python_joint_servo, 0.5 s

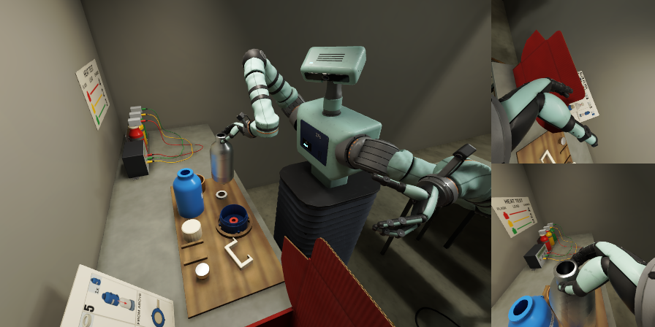R joints 143 30 -110 111 -133 135 -15, 457 -93 326, 79 -21 -58, -26 -97 1, 37, tips 12 15 104, 18 64 105, 4 65 105. L joints -53 52 90 140 106 -47 137, 296 455 426, 85 -52 8, -50 -76 42, 81, tips 13 10 103, 18 -89 104, 3 -89 105. Torso joints 224. Base. Camera 639 661 707, -29 -79 -54, -94 34 1
right.servo_j([2.501, 0.523, -1.928, 1.943, -2.321, 2.363, -0.257])
right.gripper.move(0.037)
right.move_thumb(0.012, 0.015, 0.104)
right.move_index(0.018, 0.064, 0.105)
right.move_middle(0.004, 0.065, 0.105)
left.servo_j([-0.918, 0.903, 1.571, 2.451, 1.848, -0.822, 2.390])
left.gripper.move(0.081)
left.move_thumb(0.013, 0.010, 0.103)
left.move_index(0.018, -0.089, 0.104)
left.move_middle(0.003, -0.089, 0.105)
torso.move(0.224)
base.move(0.000, 0.000, 0.000)

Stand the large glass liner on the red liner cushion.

right.servo_j([2.477, 0.278, -1.802, 1.793, -2.387, 2.262, -0.304])
right.gripper.move(0.022)
right.move_thumb(0.018, 0.048, 0.093)
right.move_index(0.017, 0.041, 0.098)
right.move_middle(0.004, 0.052, 0.101)
left.servo_j([-0.918, 0.903, 1.570, 2.453, 1.845, -0.822, 2.391])
